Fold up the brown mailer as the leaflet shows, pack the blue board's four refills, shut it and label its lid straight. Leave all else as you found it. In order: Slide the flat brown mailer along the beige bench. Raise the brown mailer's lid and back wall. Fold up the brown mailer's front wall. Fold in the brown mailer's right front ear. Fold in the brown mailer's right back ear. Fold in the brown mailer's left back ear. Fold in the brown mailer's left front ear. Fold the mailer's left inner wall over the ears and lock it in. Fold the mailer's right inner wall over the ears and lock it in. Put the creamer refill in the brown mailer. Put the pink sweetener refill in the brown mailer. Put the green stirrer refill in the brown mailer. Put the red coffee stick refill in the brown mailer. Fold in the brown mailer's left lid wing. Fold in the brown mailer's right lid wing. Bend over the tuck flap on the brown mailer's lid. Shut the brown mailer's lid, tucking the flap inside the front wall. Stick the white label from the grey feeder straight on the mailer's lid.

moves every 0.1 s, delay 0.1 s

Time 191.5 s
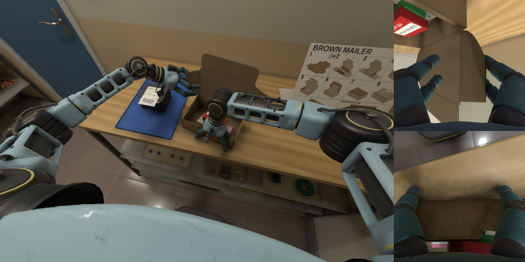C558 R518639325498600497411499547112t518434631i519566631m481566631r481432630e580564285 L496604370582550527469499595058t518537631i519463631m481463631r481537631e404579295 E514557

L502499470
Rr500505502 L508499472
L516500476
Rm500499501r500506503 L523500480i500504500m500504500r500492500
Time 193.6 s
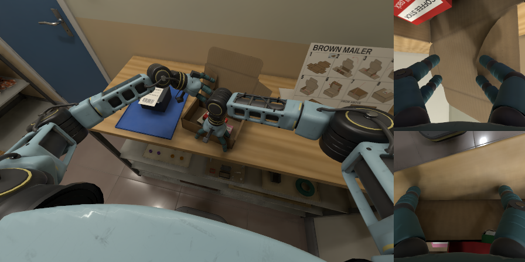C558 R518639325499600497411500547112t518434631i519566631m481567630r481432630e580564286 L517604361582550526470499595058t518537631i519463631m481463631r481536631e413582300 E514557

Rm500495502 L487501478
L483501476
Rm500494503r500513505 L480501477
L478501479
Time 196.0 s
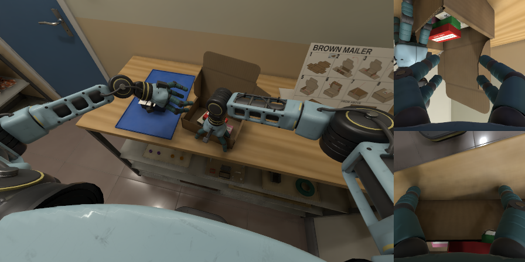C558 R518639325499600498412500547112t518434631i519566631m481567631r481433631e580564286 L490604349582550526470500595058t518537631i519463631m481463631r481537631e390571282 E514557

Rr500519505
hold
R501511499
R501508499
R501501500m500488504r500519506
R501493500498499501500r500519506 L500500500t500503500i500497500m500497500r500502500
R501479500e503489501 L497500497499500501500
R501466499t500501500i500499501m500495502r500506502e506481501 L493501492497499502500t500504500i500495500m500496500r500504500
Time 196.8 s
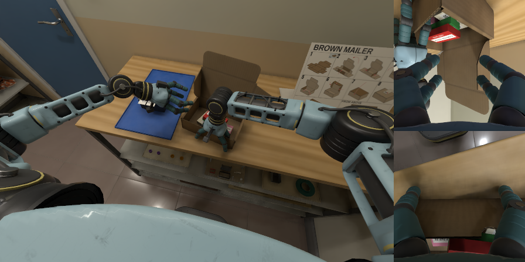C558 R518638324498600496411500546112t518434631i519566631m481563632r481439633e580564285 L490604349582550526470500595059t518538631i519463631m481462631r481538631e390571281 E514557

R502454497500500501500t500504501i500493502m500499500r500497499e508475501 L495504491492496507500t500505500i500494500m500495500r500506500
R504449497502499501500t500508502i500487504m500495501r500500499 L501509493486493512500
R514453496507495502500t500504500i500497500m500503497r500493496 L510511497482490517500t500507500i500493500m500492500r500508500
R527461496513491502500t500499499i500501499m500505498r500492497 L516512498480488520500t500504500i500496500m500495500r500505500e526509531
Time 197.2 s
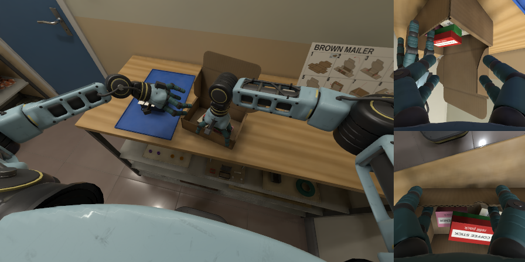C558 R519624324498600497411499546106t518438632i519560633m481557634r481446635e584556284 L488606346578558525466506594070t518543631i519457631m481458631r481543631e389569281 E514557

R541470494519486503500t500506501i500491501m500493501r500505500 L519510494481485522500t500509500i500491500m500491500r500509500
R549476493524483504500t500507499i500495498m500496498r500504498 L520508487482482523500t500504500i500495500m500495500r500505500
R553480493527481503500t500502500i500499500m500498500r500501500 L520506482484481524500t500509500i500490500m500490500r500510500
R554483496529481502500t500507501i500490501m500490501r500510501 L520505480485481524500t500505500i500495500m500495500r500505500
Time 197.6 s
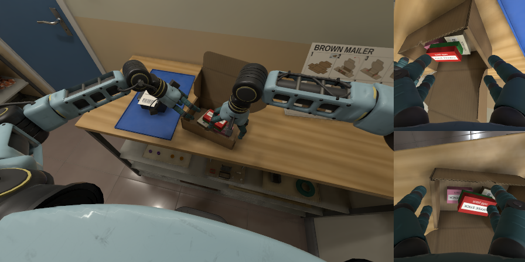C558 R531612323493598517406487530094t518445633i519554633m481554633r481446633e601549275 L493611344556581519447517583086t518551631i519450631m481450631r481551632e399572292 E514557

R555485501530482499500t500503499i500495498m500496498r500504498 L520505480485481524500t500510500i500490500m500490500r500510500
R555487506530483498500t500508499i500494498m500494498r500506498 L520505480484481524500t500505500i500494500m500494500r500505500
R553489510530483496500t500507499i500495498m500496498r500505498 L519506480484481524500t500508500i500491500m500491500r500509500
R551491514530484495500t500503500i500496500r500504500 L518506480485482523500
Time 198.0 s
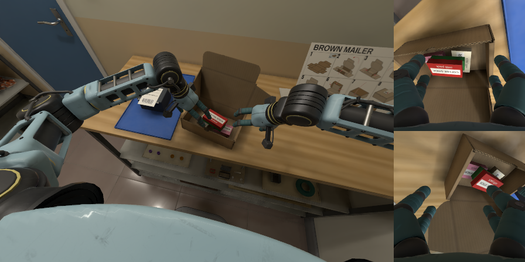C558 R550606324484585549402480501082t518450632i519548632m481548632r481452632e620550253 L500613338526596511425513565105t518561631i519440631m481440631r481560632e415574304 E514557

R543494522531486494500t500502500i500498500r500502500 L515505483487485519500
R533498529530487494500t500504500i500496500m500496500r500504500 L511503487490489514500
R520502531526490494500m500496500 L505502493494494508500
R511503527519493495500t500504500i500496500m500496500r500504500 L501501497
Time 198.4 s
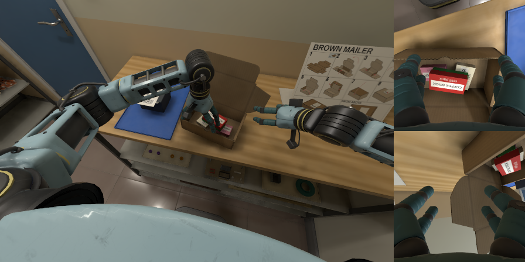C558 R565603333476563574403491477074t518455632i519545631m481545631r481456632e626553235 L504615332501600498412502548112t518566631i519434631m481434631r481566632e432574311 E514557

R503503517511496497500t500505500i500492500m500491500r500508500
Rt500513498i500479497m500479497r500521497
R499500501502500500500t500503500i500495500m500495500r500505500
Rt500496500i500506500m500506500r500494500
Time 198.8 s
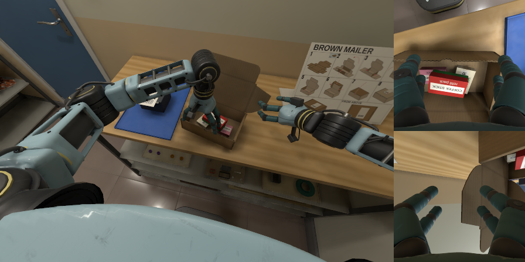C558 R568603340473551582405500469056t518463631i519535631m481534631r481466631e627556235 L505615331498600495411500546112t518566631i519434631m481434631r481566632e435574311 E514557

hold
hold
hold
L498500499
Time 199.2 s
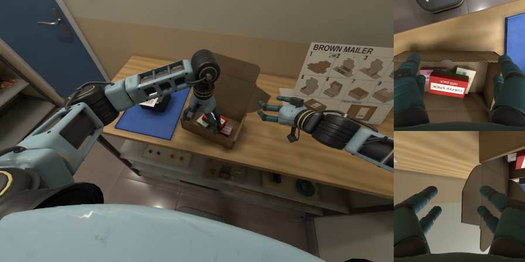C558 R568603340473550582405500469064t518460631i519539631m481539631r481461631e627557235 L505615331498600495411500546112t518566631i519434631m481434631r481566632e434574311 E514557

R497500500 L497499498
L497499497
hold
hold
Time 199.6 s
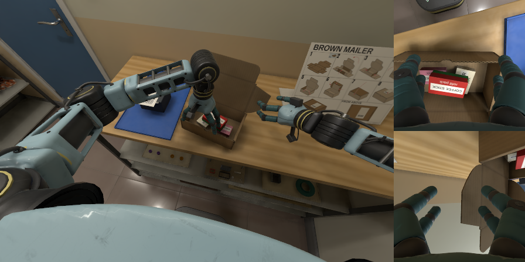C558 R568603340473550582405500469065t518459631i519540631m481540631r481460631e626557235 L505615331498600495411500546112t518566631i519434631m481434631r481566632e434574311 E514557

R499499499
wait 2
L499508500
L499518500
L499528500
L499533499500501500500
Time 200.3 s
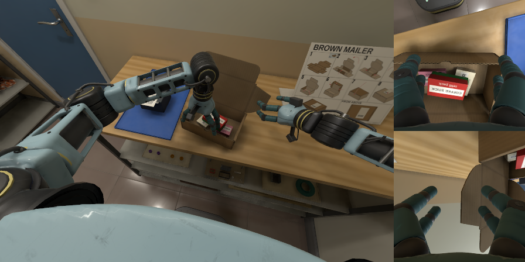C558 R568603340474550582405500469065t518459631i519540631m481540631r481460631e626557235 L505618331498600495411500546112t518566631i519434631m481434631r481566632e434575310 E514557

L499536499
Ri500499500m500499500r500501500 L499537499
R496501502500501500500t500504500i500494500m500494500r500506500 L499532500
R491503505t500502500i500498500m500498500r500502500e497502512 L499527500
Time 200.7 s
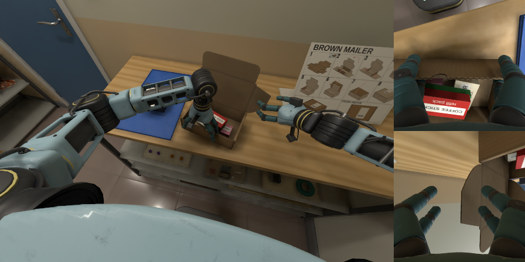C558 R568603340474550582405500469065t518459631i519540631m481540631r481460631e626557235 L505630331497600495411500546112t518566631i519434631m481434631r481566632e434579309 E514557

R484503509t500505500i500493500m500493500r500507500e494503520 L499521500501500500500
R478503512t500501500i500499500m500501500r500500499e492503525 L498517499
R475501507500501500500i500501500m500501500r500499500 L499514499
R474500498i500502500 L498513499r500499500
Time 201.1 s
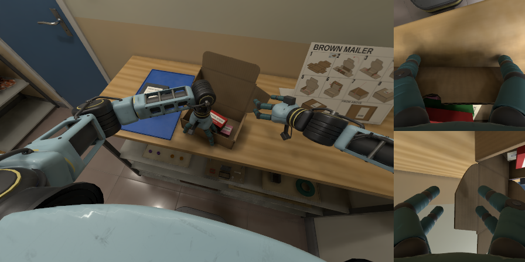C558 R563604343474550583405500470056t518463631i519535631m481535631r481465631e625558241 L505639331497600495411500547112t518566631i519434631m481434631r481567631e434582307 E514557

R477499488 L498514499
R479500481 Lr500498500
R479499478 Lr500497501
R477500478t500502500
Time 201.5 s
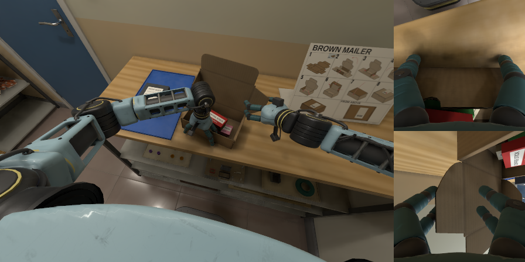C558 R555605341475550583404500471059t518462631i519537631m481537631r481463631e624560246 L505640332499600497411500547112t518566631i519434631m481433631r481568630e434583308 E514557

R474499481 Lr500496501
R472500486 Lm500502501
R470499494t500504500 Lr500495502
R469499503t500502500i500499500m500499500r500501500
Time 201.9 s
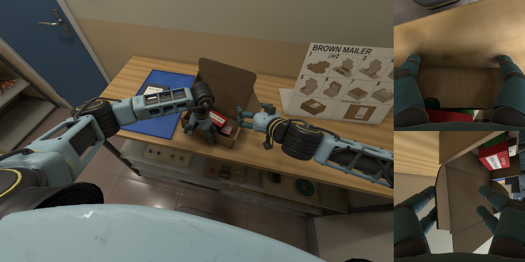C558 R547604334475550583404500471060t519461631i519537631m481537631r481463631e623562247 L505640332499600498411500547112t518566631i519434631m481433630r481568630e434583308 E514557

R470499512t500502499i500494499m500494499r500510499
R472500519t500501500i500501500m500501500r500506500 Lr500494503
R479501526t501500500i500502500m500502500r500507500 Lm500503502
R485501530t500499500r500507500e484498524 Lr500493504
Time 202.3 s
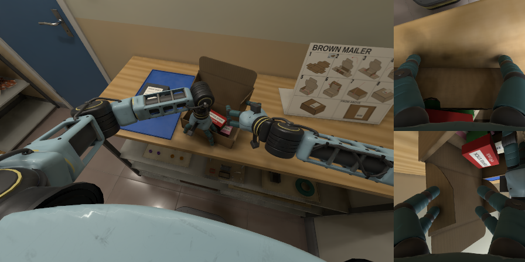C558 R537604336475550583404500472055t519463631i519534631m481534631r481458631e617565256 L505640332499600498411501546112t518566631i519434631m481433630r481568630e433583308 E514557

R495500533m500501500r500507500
R503500533r500506500 Lr500493504
R508500528 Lr500492503
R509501522
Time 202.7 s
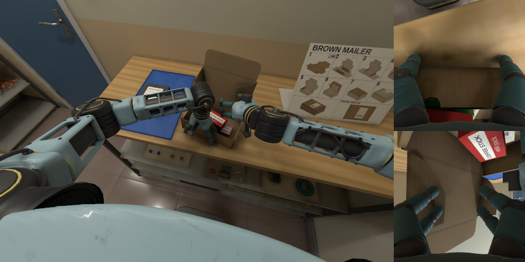C558 R534604347475550583404500471058t519463631i519537631m481537631r481465631e613565264 L505640332499600498411500546112t518566631i519434631m481433631r481568631e434583308 E514557

R506501514 Lm500504502
Rr500498500 L499513499r500492503
R501500504r500497500 Lm500505502
Rr500495500
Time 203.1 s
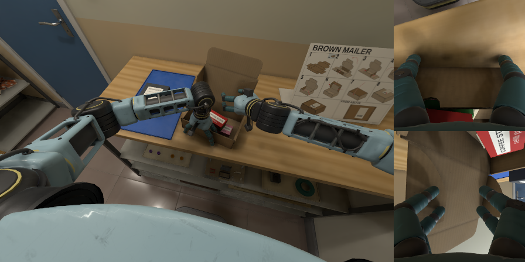C558 R536604352475550583404500471059t519462631i519537631m481537631r481468631e612564264 L505640332499600498411500546112t518566631i519434631m481433631r481567631e434583308 E514557

Rr500494500 Lr500491503
Lm500505502
R499501498r500493501 Lm500506502
R496501492r500493501
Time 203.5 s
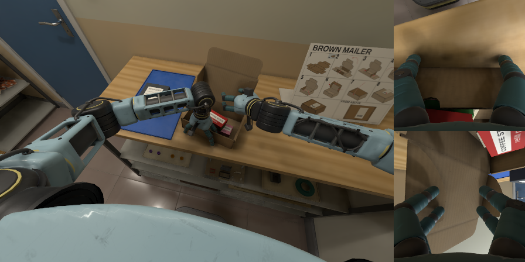C558 R536604352475550583404500471059t519462631i519537631m481537631r481466631e612564265 L505640332499600498411500547112t518566631i519434631m481433631r481567630e434583308 E514557

R492501484r500493501 Lr500490504
R489501477 Lm500507503
R490501473r500496500 Lr500489504
R492501471
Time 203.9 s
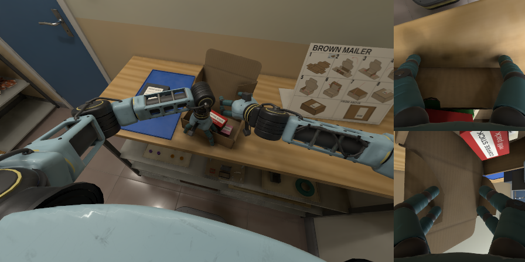C558 R533604346475550583404500471059t519462631i519537631m481537631r481460632e612565264 L505640332499600498411500546112t518566631i519434631m481433630r481568630e434583308 E514557

R495501470r500499500 Lm500507503
R497501470r500501500e508500490 Lr500488504
R503501471r500502500 Lm500508503
R508500472r500503499
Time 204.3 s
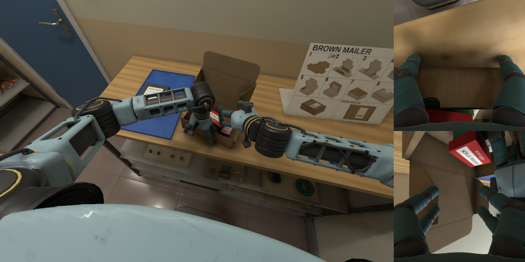C558 R532604335475550583404500471059t519462631i519537631m481537631r481459631e615566260 L505640332499600498411500546112t518566631i519434631m481433631r481567631e434582308 E514557

R515501475r500503499
R520501478r500503500
R519501482 Lm500509504r500487505
R516501486
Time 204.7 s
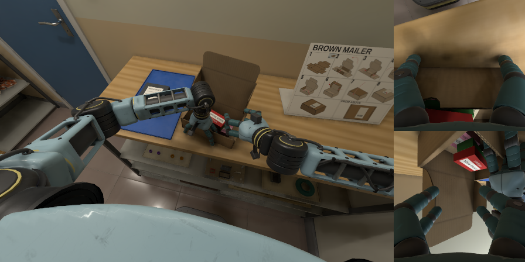C558 R537604325475550583404500471059t519462631i519537631m481537631r481462631e620565252 L505639332499600498411500546112t518566631i519434631m481433631r481567630e434582308 E514557

R510501492
Lr500486505
Lm500509503
hold
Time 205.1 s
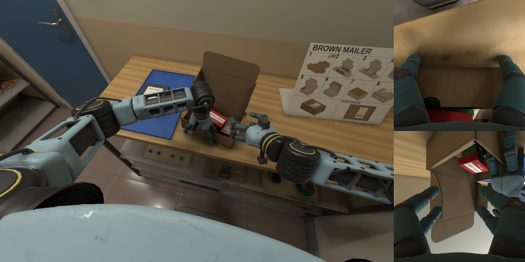C558 R540604322475550583404500471059t519462631i519537631m481537631r481463631e623564246 L505639332499600498411500547112t518566631i519434631m481433631r481567631e434582308 E514557

Lm500510503
Lr500485504
hold
R500501503
R501502504 Lr500485505
Lm500511504r500484505
hold
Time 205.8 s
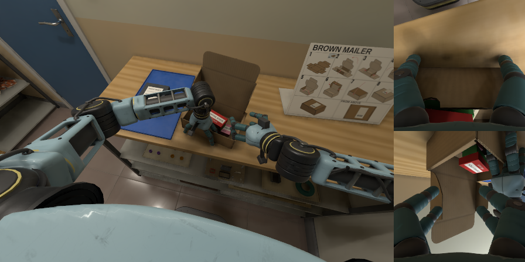C558 R541604323475550583404500471059t519462631i519537631m481537631r481463631e623564246 L505639332499600498411500547112t518566631i519434631m481433630r481567630e434582308 E514557

hold
R504491503498498496500i500499500m500499500 Lm500512504
R507480504496495490500t500505500i500493500m500493500r500507500
R512463506494491482500i500496500m500496500r500504500 Lr500483506
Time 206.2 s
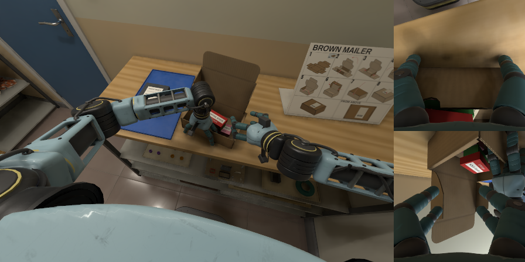C558 R542602323475551582405502470058t519463631i519537631m481536631r481463631e623563246 L505639332499600498411500547112t518566631i519434631m481433630r481567630e434582308 E514557

R514452509492488476500t500507500i500491499m500491499r500510499
R514446515490486472500t500503500i500498500m500498500r500502500
R509447523488484471500t500505499i500491499m500492499r500509499e487451524 Lm500512505
R502453536487482472500t500502500i500499500m500499500r500501500 Lr500482506
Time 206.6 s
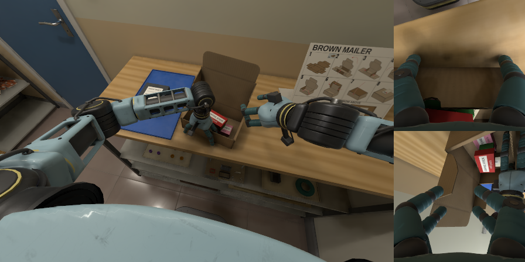C558 R546586326481565573414525455045t519469631i519530631m481530631r481470631e623550248 L505639332499600498411500546112t518566631i519434631m481433631r481567631e434582308 E514557

R494460548486481473500t500505500i500493499m500493499r500507499 Lm500513505r500482505
R490467555486480475500t500502501i500500501m500500501r500500501 Lr500482505
R488471555487481477500t500504499i500493499m500494499r500507499
R489477546489484481500t500499501i500502501m500502501r500498501 Lr500482505
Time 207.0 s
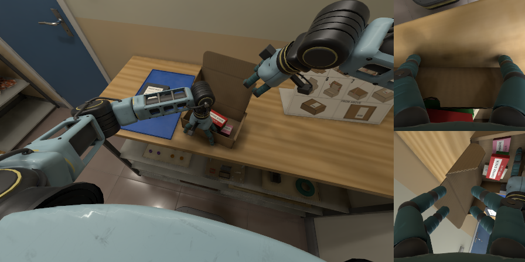C558 R545572342490582557439540432036t519473631i519525631m481526631r481475631e613535263 L505639332499600498411500547112t518566631i519434631m481433631r481567631e434582308 E514557

R492483534492488486500t500499500r500497500
R496491520496493492500 Lm500514504r500482505
Ri500502500
Lr500482505
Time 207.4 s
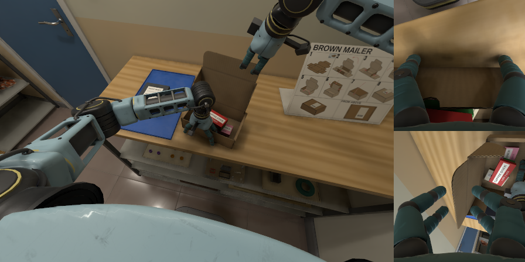C558 R543566353496588548456542420037t519473631i519526631m481527631r481473631e599530274 L505639332499600498411500546112t518566631i519434631m481433631r481566631e434582308 E514557

Lm500515505r500481505
hold
R500502502t500504500i500497500m500497500r500504500
R500506504t500505499i500491498m500491498r500508498
R501511507t500504500i500496500m500495500r500504500 Lm500516505
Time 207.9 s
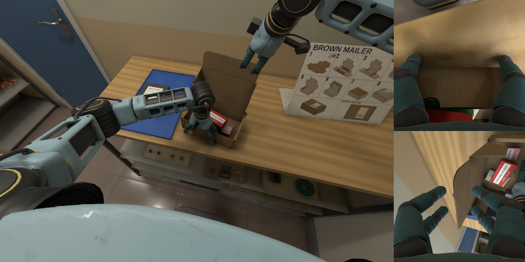C558 R543566353497588548456542420037t519474631i519527631m481526631r481473631e599530274 L505639332499600498411500546112t518566631i519434631m481433631r481567631e434582308 E514557

R501516510t500504500i500496500m500496500r500504500
R501519512500499500500t500502500i500497500m500497500
R501518511t500510497i500484495m500484495r500516495
R502516510t500502499i500497499m500496499r500503499 Lm500517505
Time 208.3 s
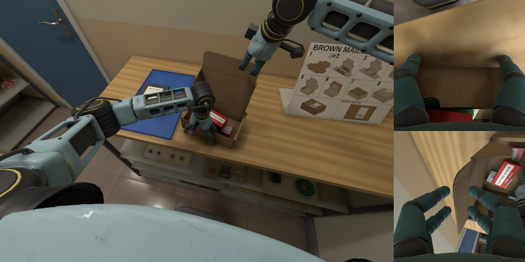C558 R543571356496588548457542420026t519479631i519521631m481520631r481479630e598532276 L505639332499600498411500546112t518566631i519434631m481433631r481567631e434582308 E514557

R502511507t500510497i500486495m500485494r500515495 Lr500480506
Rt500498502i500505503m500506503r500496503e500500500
Rt500502500i500496499m500496499r500504499
Rt500505498i500488495m500490496r500512495 Lm500517505
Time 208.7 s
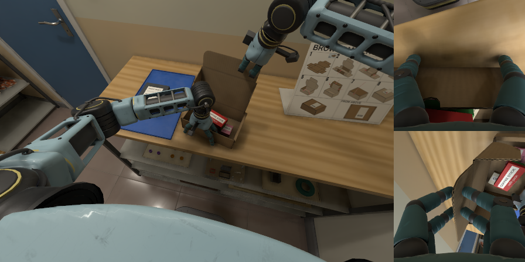C558 R543575358496587548457542420009t519487629i519511628m481509628r481488629e597534277 L505639332499600498411500546112t518566631i519434631m481433631r481567631e434582308 E514557

Rt500517493i500474487m500475487r500525487
Rt500519490i500470481m500473482r500530481 Lr500479506
R500500501i500471482m500476484r500530481
Rt500513493 Lm500518505
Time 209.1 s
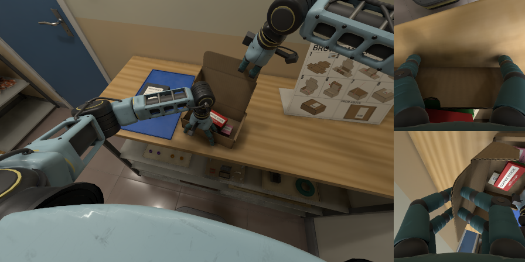C558 R543575358496588548457542420000t519493627i519508628m481503626r481490628e597534277 L505639332499600498411500546112t518566631i519434631m481433631r481567631e434582308 E514557

R500500500504500498500
R499500499508500495500i500473482 Lr500478506
R498501498513500492500
R498502497516499491500 Lm500518506
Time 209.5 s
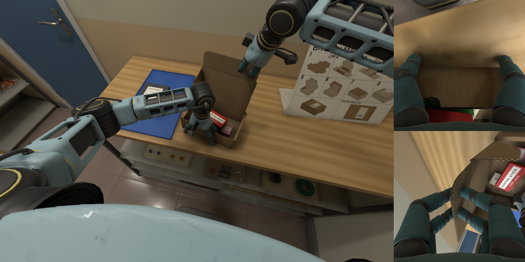C558 R543576358498586552457546422000t519493627i519508628m481503626r481490628e598534276 L505639332499600498411500546112t518566631i519434631m481433631r481567631e434582308 E514557

R498502496518499490500
R497503496519499489500m500478485r500531479
R498504496520500488500e501496498 Lm500519506r500478506
R498505496520499488500e499497500
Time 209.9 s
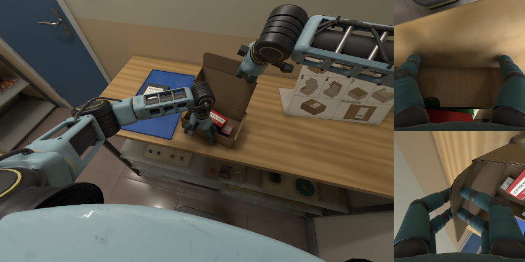C558 R542576357507573568464565434000t519492627i519508628m481503626r481489629e600533274 L505639332499600498411500546112t518566631i519434631m481433631r481567631e434582308 E514557

R498506497520499489500e497500502 Lr500477506
R498507497520499489500
R498509497519499489500 Lm500519505
R498511498517499489500
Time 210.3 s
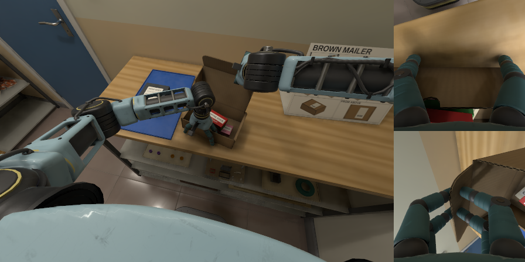C558 R541577355515553583473583452000t519492627i519508628m481503626r481489629e599533275 L505639332499600498411500546112t518566631i519434631m481433631r481567631e434582308 E514557

R498513498515500490500
R499515499513500492500 Lm500520505
R499516499510500493500t500514492m500480486r500532478
R499517499507500495500
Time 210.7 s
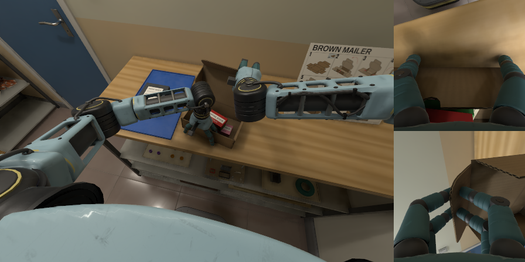C558 R541580354520533592483594470000t519492627i519507627m481502625r481489629e597536278 L505639332499600498411500546112t518566631i519434631m481434631r481567631e434582308 E514557

R499518500504500496500i500475484m500480487 Lr500476506
R500517501502500498500
R501516503
R502514504i500478485m500478485r500529481
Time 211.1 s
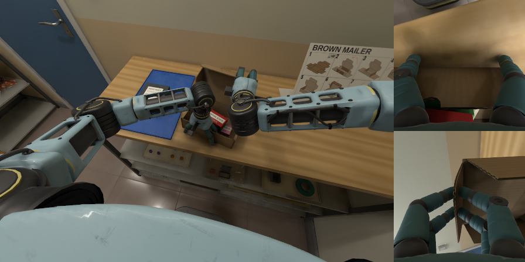C558 R540584353520525595487597477000t519491627i519505627m481503626r481491628e595539280 L505639333499600498411500546112t518566631i519434631m481434631r481567631e434582309 E514557

R501512504 Lm500520506
R500510502t500512494i500484490m500482489r500521488
R499511499498501500500t500504498i500494497m500493496r500507496
R498513497497501501500t500499500i500501500m500501500r500498500
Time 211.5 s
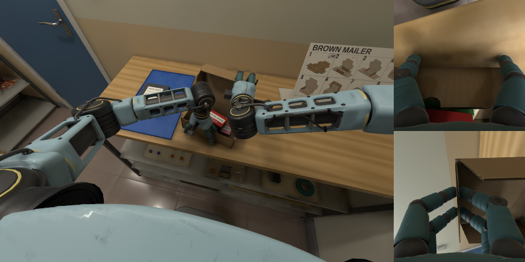C558 R540587353520524595488597478000t519491627i519504627m481505627r481492628e594541280 L505639332499600498411500546112t518566631i519434631m481434631r481567631e434582309 E514557

R497514496t500498500i500503500m500501500r500497500
R496514494497501502500t500500499i500502500r500499500 Lr500475506
R494512491t500499500i500503500m500501499r500498500
R493509488t500496501i500509502m500508501r500494501
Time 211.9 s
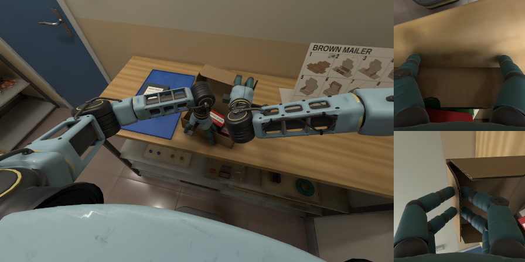C558 R539590351521526594487596476004t519486628i519506627m481507628r481489628e594542281 L505639332499600498411500546112t518566631i519434631m481433631r481566631e434582308 E514557

R492507486498500500500t500493502i500512502m500513502r500490502 Lm500521506
R491506485t500492502i500512502r500491502e495500503
R492505486t500493502i500508502m500508502e495499503
R493504489t500495501i500506501m500505501r500496501
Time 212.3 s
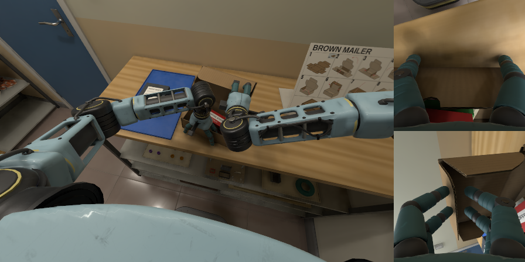C558 R536592345520527594486596475024t519477630i519517629m481518629r481480630e592543282 L505639332499600498411500546112t518566631i519434631m481433631r481566631e434582308 E514557

Rt500498501i500501501m500501501r500500501
Rt500505499i500495499m500495499r500507499
R500503501t500511497i500488496m500487496r500514496
Rt500515496i500482494m500482494r500521493
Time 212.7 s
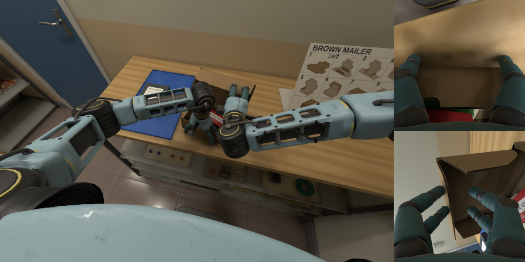C558 R534593342521527594486596475032t519472631i519520630m481520630r481477631e591544282 L505640332499600498411500546112t518566631i519434631m481433631r481566631e434582308 E514557

Rt500510497i500489496m500489496r500513495 Lm500522506r500475506
Rt500503500i500498501m500499501r500503500
Rt500501501r500499502
Rt500500501i500505503m500503502r500497502
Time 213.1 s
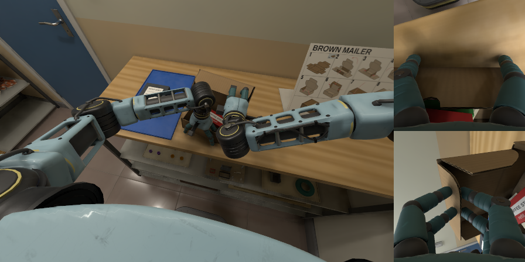C558 R534593342521527594486596475008t519482629i519506626m481509627r481489628e591544282 L505640332499600498411500546112t518566631i519434631m481433631r481566631e434583308 E514557

Rt500500501i500505502m500504502r500497501
Rt500499501i500505502m500504502r500497501
Ri500505501m500504501r500497501 L499512499
Ri500504501m500504501r500497501 L499509499
